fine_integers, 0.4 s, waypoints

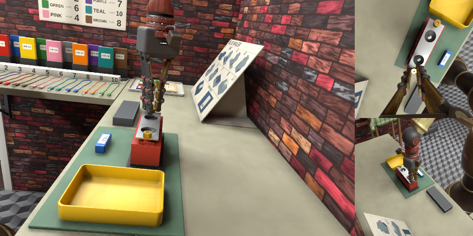R 654 208 100, 0 0 -100, -67 -75 0, 14. Camera 884 -328 286, -27 90 -35, 94 33 12
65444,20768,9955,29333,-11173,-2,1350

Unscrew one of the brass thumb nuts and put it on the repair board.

65380,20689,9954,31341,1467,9,2467
